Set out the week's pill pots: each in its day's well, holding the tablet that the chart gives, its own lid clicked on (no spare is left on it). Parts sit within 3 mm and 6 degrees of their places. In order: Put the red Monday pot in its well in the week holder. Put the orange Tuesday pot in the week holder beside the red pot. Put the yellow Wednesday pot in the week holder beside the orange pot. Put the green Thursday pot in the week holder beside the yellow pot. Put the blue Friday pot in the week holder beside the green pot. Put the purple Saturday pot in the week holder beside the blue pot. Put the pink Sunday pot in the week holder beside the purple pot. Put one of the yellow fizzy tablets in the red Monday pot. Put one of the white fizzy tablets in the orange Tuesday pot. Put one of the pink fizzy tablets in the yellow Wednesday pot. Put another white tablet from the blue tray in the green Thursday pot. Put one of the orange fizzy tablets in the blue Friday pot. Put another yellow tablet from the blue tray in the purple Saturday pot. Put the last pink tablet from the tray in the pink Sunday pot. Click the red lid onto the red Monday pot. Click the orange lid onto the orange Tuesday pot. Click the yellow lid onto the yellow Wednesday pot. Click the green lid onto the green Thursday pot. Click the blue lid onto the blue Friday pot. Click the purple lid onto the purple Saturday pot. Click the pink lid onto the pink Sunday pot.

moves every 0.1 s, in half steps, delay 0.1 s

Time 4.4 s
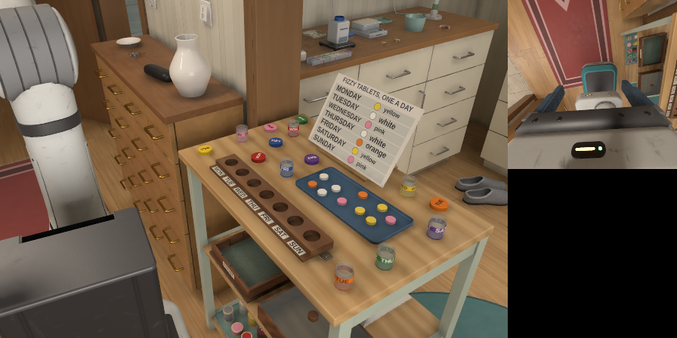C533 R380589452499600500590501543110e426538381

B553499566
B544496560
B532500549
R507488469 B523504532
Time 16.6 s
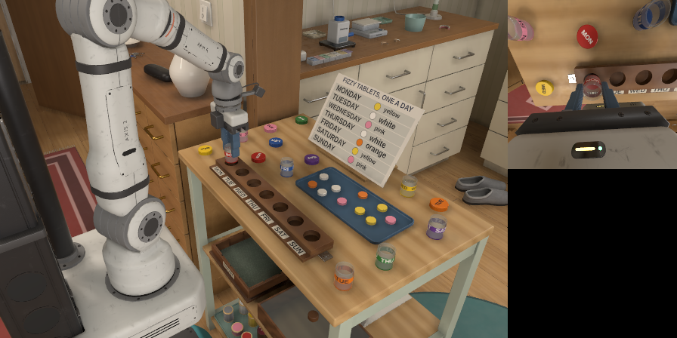C533 R482642493500600500555500416034e438537426

R500518502
R500520502
R500520500
R500518500
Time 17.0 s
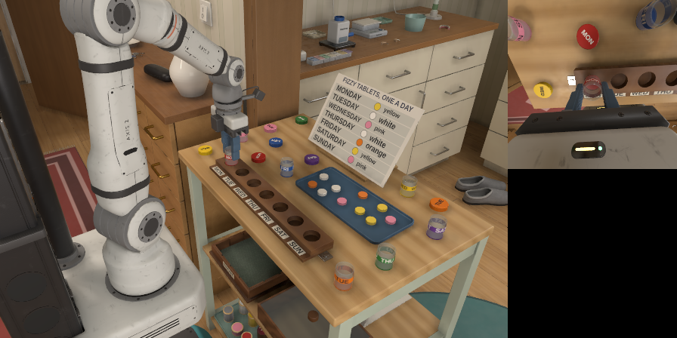C533 R482645493500600500555500416034e439538428

R500512500
hold
hold
hold
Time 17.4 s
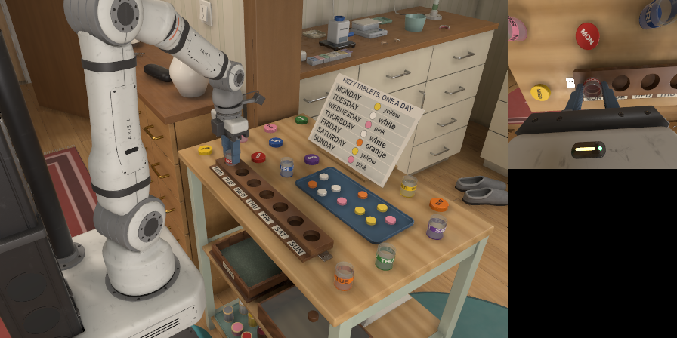C533 R482647493500600500555500416034e440538429

R500502500500500500510
R500502500500500500509
hold
hold
hold
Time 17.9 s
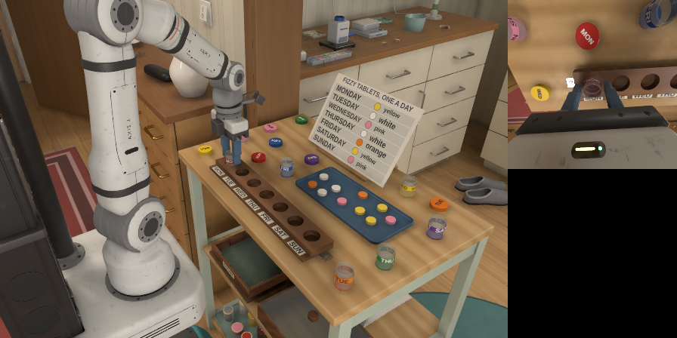C533 R482647493500600500555500416043e440538429

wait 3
R500486500
R502470498
R505462491
R511464480500500500508
